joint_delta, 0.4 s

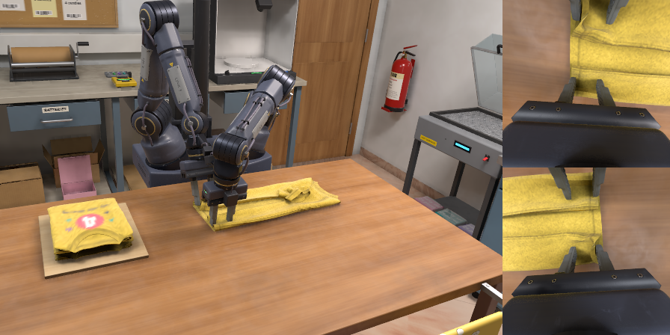R joints -50 26 -38 134 -43 12 52, 387 -136 21, 37 2 -93, 5 -100 0, 37. L joints -29 69 14 55 -24 77 -129, 498 -131 18, -14 0 -99, -6 100 0, 39. Torso joints 502. Base. Camera 1470 -568 672, -80 43 -42, 44 90 7

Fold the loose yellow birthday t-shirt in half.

R504507500499500493500500 L500504500501499496501500 B500500500
